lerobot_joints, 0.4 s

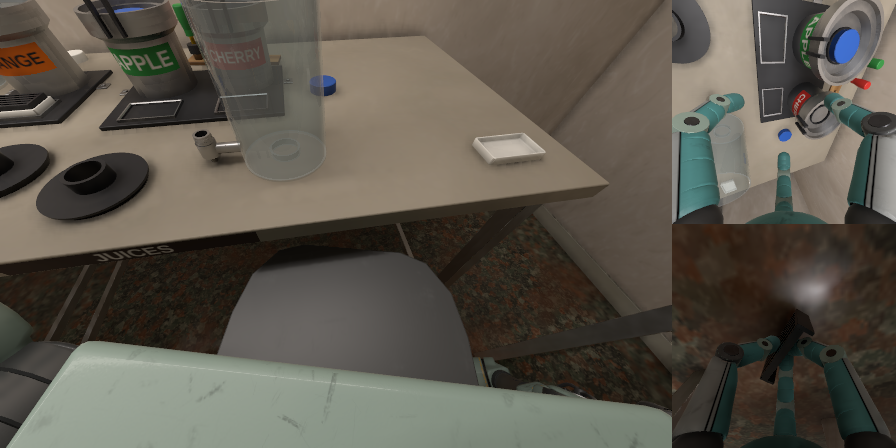R joints 6 36 -68 41 -122 24 125, 169 -422 37, -1 0 -100, 52 85 0, 4, tips 0 -14 146, 6 6 143, -5 6 144. L joints 151 42 -107 78 -116 136 31, 457 316 1050, 37 1 -93, 63 74 26, 100, tips 0 58 147, 50 -29 147, -50 -29 147. Torso joints 24. Base. Camera 96 7 1050, 59 6 -81, 10 -100 0
{"right_j1.pos": 5.9, "right_j2.pos": 35.9, "right_j3.pos": -68.4, "right_j4.pos": 41.2, "right_j5.pos": -122.1, "right_j6.pos": 23.5, "right_j7.pos": 124.7, "right_grip.pos": 3, "right_thumb_x.pos": 0.0, "right_thumb_y.pos": -13.6, "right_thumb_z.pos": 145.9, "right_index_x.pos": 6.2, "right_index_y.pos": 5.8, "right_index_z.pos": 143.5, "right_middle_x.pos": -5.3, "right_middle_y.pos": 6.0, "right_middle_z.pos": 144.3, "left_j1.pos": 151.5, "left_j2.pos": 42.4, "left_j3.pos": -106.8, "left_j4.pos": 77.5, "left_j5.pos": -115.6, "left_j6.pos": 135.9, "left_j7.pos": 30.9, "left_grip.pos": 70, "left_thumb_x.pos": 0.0, "left_thumb_y.pos": 58.3, "left_thumb_z.pos": 146.9, "left_index_x.pos": 49.9, "left_index_y.pos": -28.7, "left_index_z.pos": 146.6, "left_middle_x.pos": -50.2, "left_middle_y.pos": -29.1, "left_middle_z.pos": 146.7, "t1.pos": 24.0, "forward.pos": 0.0, "left.pos": 0.0, "turn_left.pos": 0.0}

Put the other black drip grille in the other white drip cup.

{"right_j1.pos": 5.9, "right_j2.pos": 36.2, "right_j3.pos": -69.0, "right_j4.pos": 41.6, "right_j5.pos": -122.4, "right_j6.pos": 23.4, "right_j7.pos": 125.6, "right_grip.pos": 0, "right_thumb_x.pos": 0.0, "right_thumb_y.pos": 3.3, "right_thumb_z.pos": 136.5, "right_index_x.pos": -6.7, "right_index_y.pos": -5.2, "right_index_z.pos": 134.7, "right_middle_x.pos": 8.8, "right_middle_y.pos": -7.0, "right_middle_z.pos": 133.4, "left_j1.pos": 151.1, "left_j2.pos": 42.8, "left_j3.pos": -106.5, "left_j4.pos": 78.4, "left_j5.pos": -115.6, "left_j6.pos": 135.6, "left_j7.pos": 31.6, "left_grip.pos": 71, "left_thumb_x.pos": 0.0, "left_thumb_y.pos": 58.7, "left_thumb_z.pos": 146.8, "left_index_x.pos": 49.9, "left_index_y.pos": -29.0, "left_index_z.pos": 146.4, "left_middle_x.pos": -50.5, "left_middle_y.pos": -29.3, "left_middle_z.pos": 146.7, "t1.pos": 27.5, "forward.pos": 0.0, "left.pos": 0.2, "turn_left.pos": 0.0}
